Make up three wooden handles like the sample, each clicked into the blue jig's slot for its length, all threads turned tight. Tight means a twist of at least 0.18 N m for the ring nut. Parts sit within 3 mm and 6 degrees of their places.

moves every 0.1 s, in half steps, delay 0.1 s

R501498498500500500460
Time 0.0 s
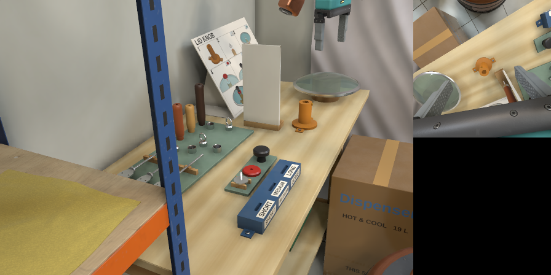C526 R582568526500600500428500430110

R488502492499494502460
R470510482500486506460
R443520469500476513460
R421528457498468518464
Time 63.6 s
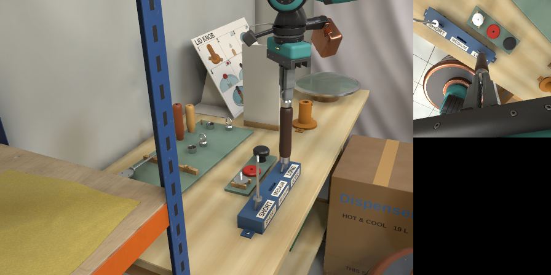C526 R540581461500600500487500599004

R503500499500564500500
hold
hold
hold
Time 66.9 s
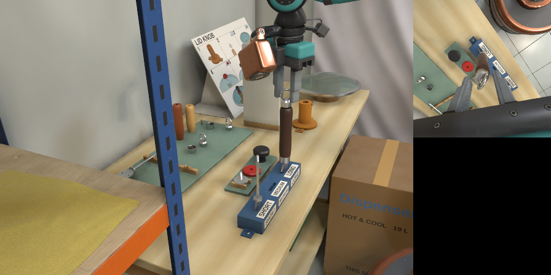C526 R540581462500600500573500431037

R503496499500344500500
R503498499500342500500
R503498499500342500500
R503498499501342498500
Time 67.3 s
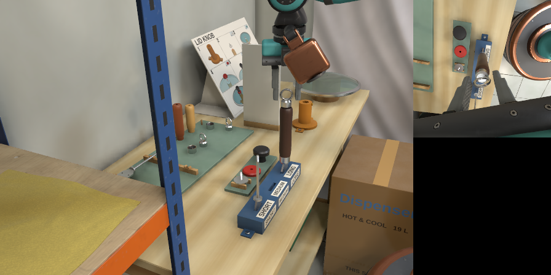C526 R540581461499600500600501497037

R500498500501342498500
R500498500501368498500
R500498500500412500500
R503498499
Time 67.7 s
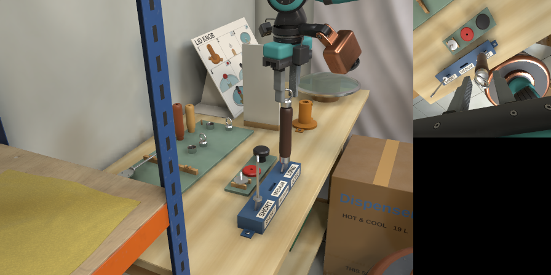C526 R540581462500600500565500576037

hold
R503498499500496500463
hold
hold
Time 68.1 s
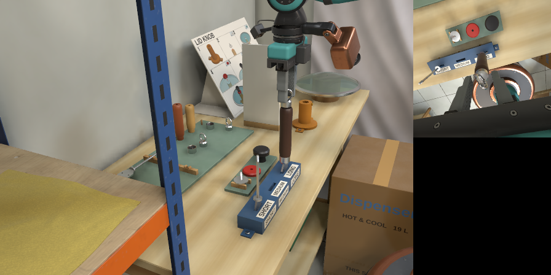C526 R540581461500600500555500583023

hold
R503498499500524500500
R503498499500568500500
R503498499500612500500
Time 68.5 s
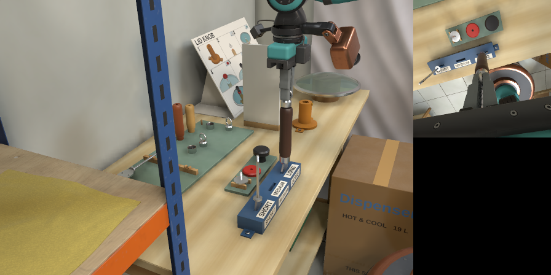C526 R540581461500600500557500582004

R503498499500642500500
R502498501500652500500
R502498501500656500500
R502498501500656500500
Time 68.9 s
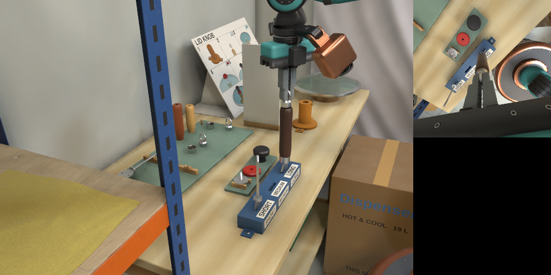C526 R540581461500600500595500532004

R503498499500658500500
R503498499500658500500
R503498499500658500500
R503496499500658500500
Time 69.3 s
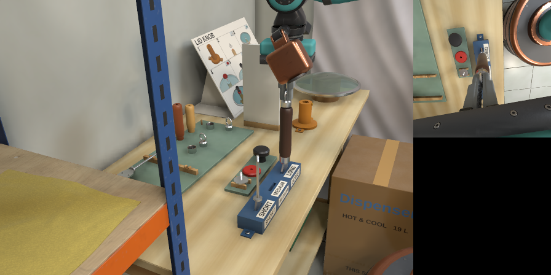C526 R540581461500600500582500443004

R503496499500658500500
R503496499500658500500
R503496499500658500500
R503496499500658500500
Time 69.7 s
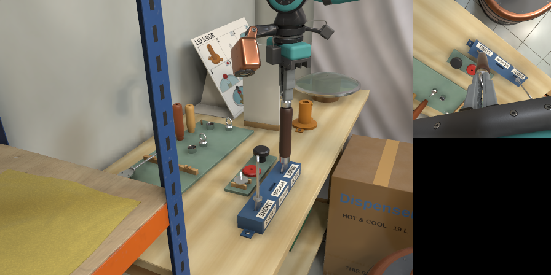C526 R540581461500600500522500403004

R503496499500658500500
R503496499500658500500
R503496499500656500500
R502496501500656500500
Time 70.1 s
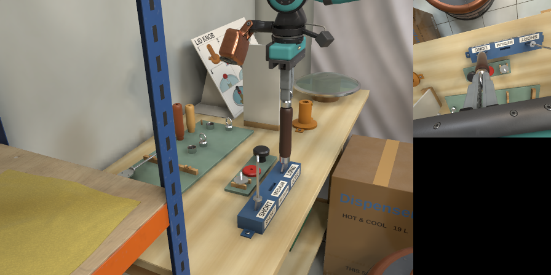C526 R540581461500600500434500425004

R502496501500658500500
R503496499500658500500
R503496499500658500500
R503496499500658500500
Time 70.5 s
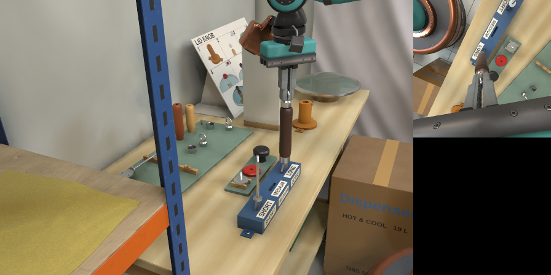C526 R540581461500600500400500498004

R503496499500658500500
R502496501500658500500
R502496501500658500500
R502496501498658499500
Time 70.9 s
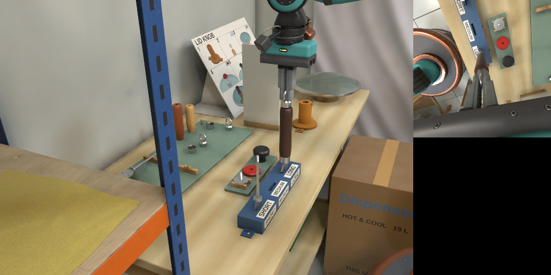C526 R540581461500600500431500573004

R503496499500658500500
R503496499500632500500
R503496499500588500500
hold
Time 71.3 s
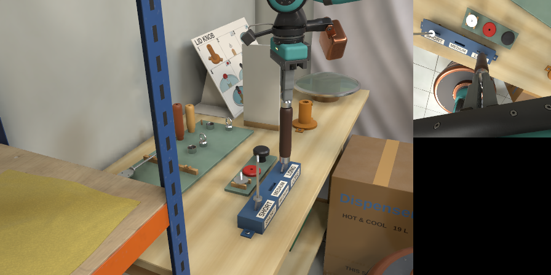C526 R540581461500600500503500600004

hold
hold
hold
hold
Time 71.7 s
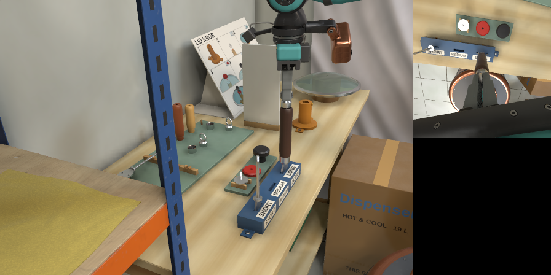C526 R540581461500600500515500599004

R502496501500500500533
hold
hold
hold
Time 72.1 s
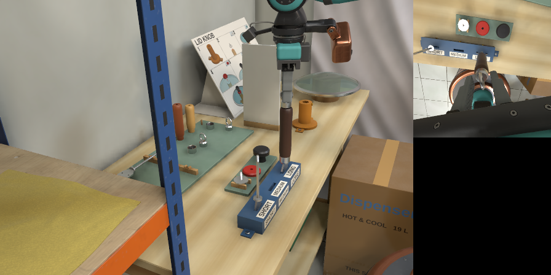C526 R540581462500600500515500599037

R503498499500476500500
R503498499500430500500
R503498499500388500500
R501498498500358500500
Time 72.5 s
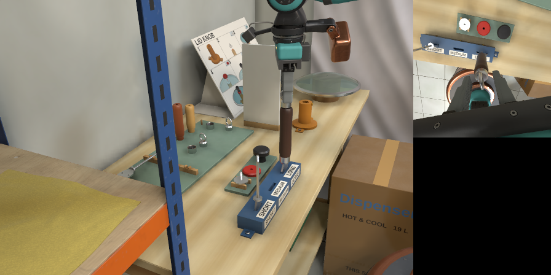C526 R540581462500600500498500600037

R501498498500348500500
R501498498500344500500
R503498499499344502500
R503498499499342502500
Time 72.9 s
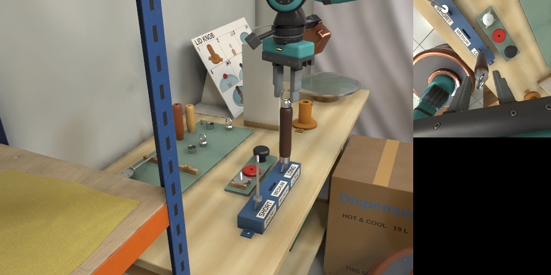C526 R540581461500600500427500568037

R503498499499342502500
R503498499502342501500
R502498501502342501500
R503498499501342503500
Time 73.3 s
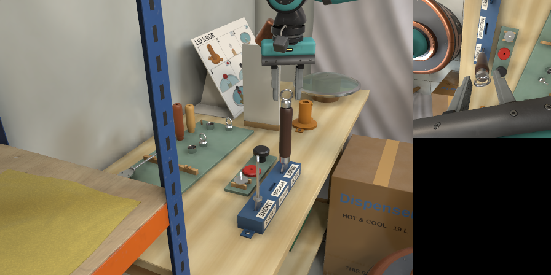C526 R540581461500600500400500502037

R503498499499342502500
R503498499499344502500
R502498501500344500500
R502498501500344500500
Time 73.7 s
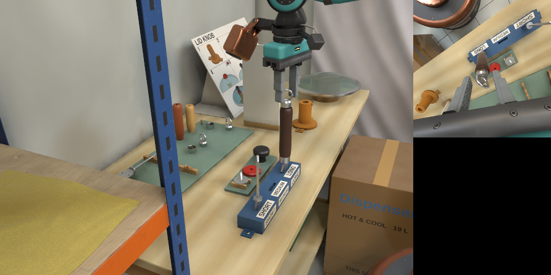C526 R540581461500600500432500427037

R502498501500342500500
R501498498500342500500
R501498498500342500500
R501498498500342500500
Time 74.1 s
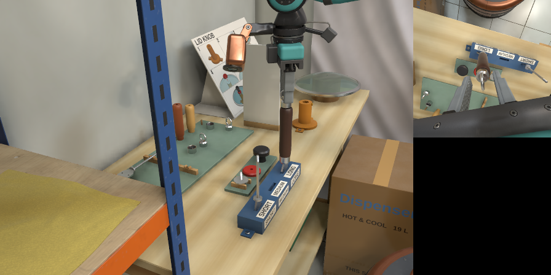C526 R540581462500600500508500400037

R503498499500342500500
R502496501500342500500
R502496501500344500500
R502498501500344500500
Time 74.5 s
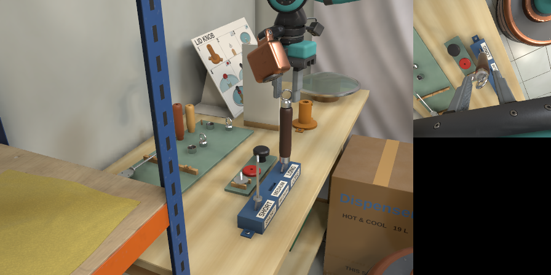C526 R540581461500600501579501439037

R503498499500344500500
R503498499501342498500
R503498499501342498500
R501498498501342498500
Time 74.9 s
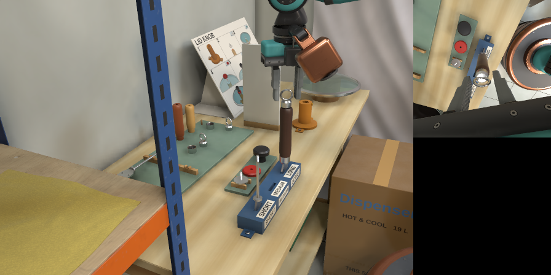C526 R540581462499600500596501528037

R501498498500368500500
R501498498500412500500
hold
hold
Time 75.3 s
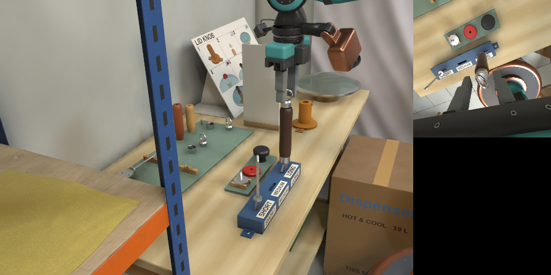C526 R540581461500600500559501581037

R502498501500496500463
hold
hold
hold
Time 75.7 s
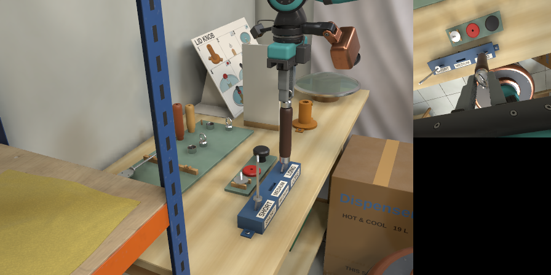C526 R540581461500600500555500583011

R503498499
hold
R503498499500524500500
R503498499500568500500
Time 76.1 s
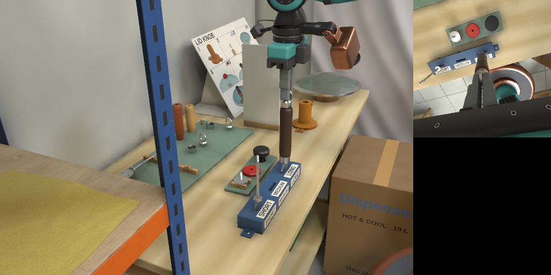C526 R540581461500600500557500582004

R503498499500612500500
R503498499500640500500
R503498499500652500500
R503498499500656500500
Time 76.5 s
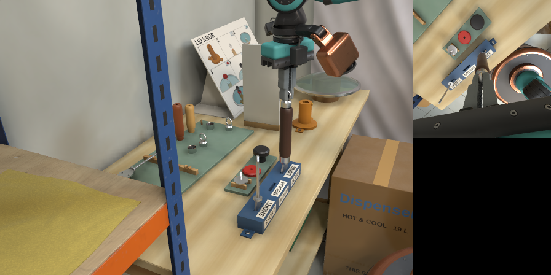C526 R540581461500600500595500532004

R503498499500658500500
R503498499500658500500
R503498499500658500500
R502498501500658500500
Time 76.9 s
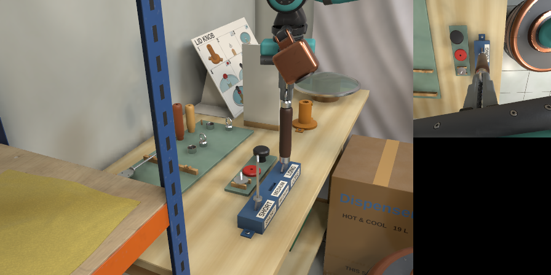C526 R540581461500600500587500451004

R502498501500658500500
R503498499500658500500
R503498499500656500500
R503498499500656500500
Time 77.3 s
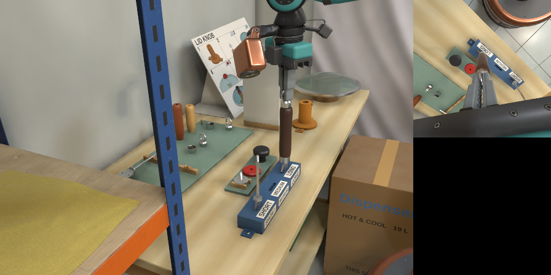C526 R540581461500600500522500403004

R503498499500658500500
R503498499500658500500
R503496499500658500500
R502496501500658500500
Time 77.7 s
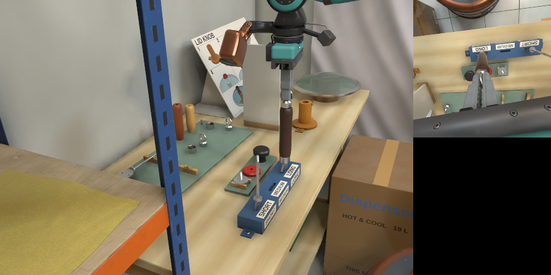C526 R540581461500600500452500412004

R502496501500658500500
R502496501500658500500
R502496501500658500500
R502496501500658500500
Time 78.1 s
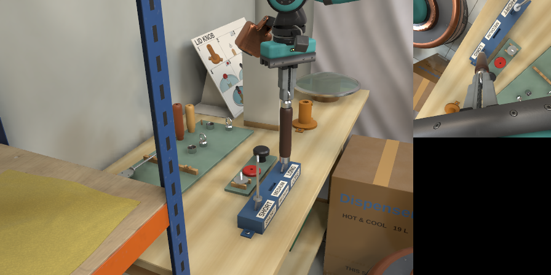C526 R540581461500600500401500487004

R503496499500658500500
R503496499500656500500
R503496499500656500500
R502496501500658500500
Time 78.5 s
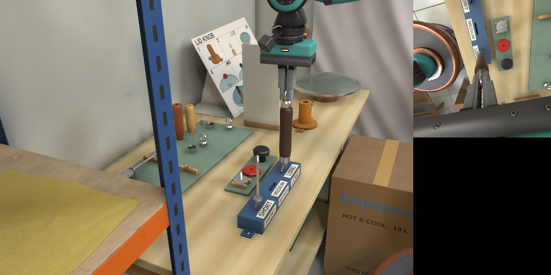C526 R540581461500600500418500557004

R502496501500658500500
R502496501498658499500
R502496501500632500500
R503496499500588500500
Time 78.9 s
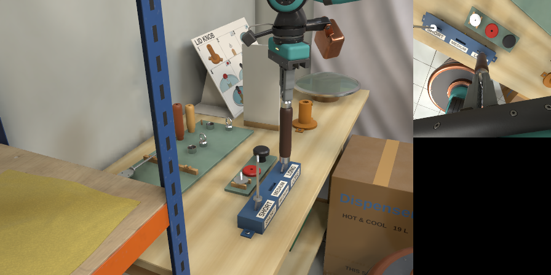C526 R540581461500600500496500600004

hold
hold
hold
hold
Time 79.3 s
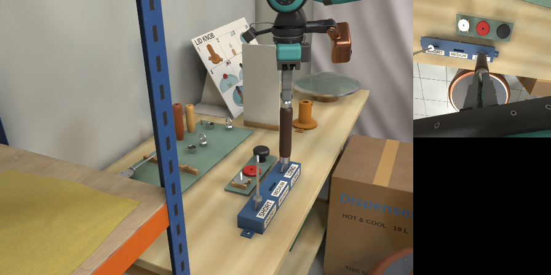C526 R540581461500600500515500599004

hold
R502496501500500500533
hold
hold
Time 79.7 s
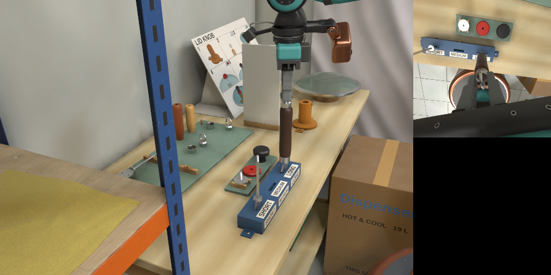C526 R540581461500600500515500599038

hold
R503498499500476500500
R503498499500432500500
R503498499500388500500
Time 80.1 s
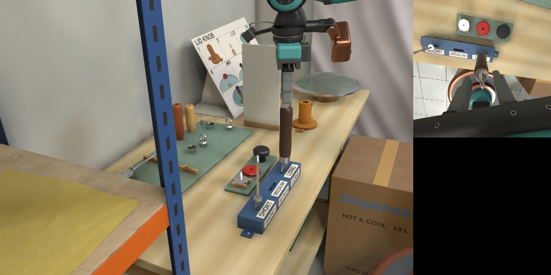C526 R540581462500600500505500600037

R503498499500360500500
R503498499500348500500
R503498499500344500500
R503498499500342500500
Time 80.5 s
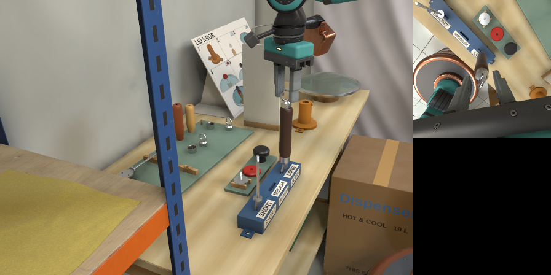C526 R540581462500600500435500576037

R501498498500342500500
R501498498499342502500
R503498499499342502500
R503498499499342502500
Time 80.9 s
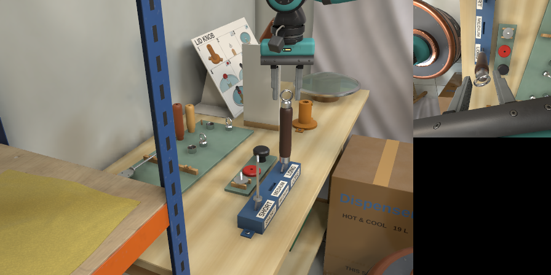C526 R540581461500600500400500502037

R503498499501342503500
R502498501501344503500
R502498501499344502500
R502498501500344500500
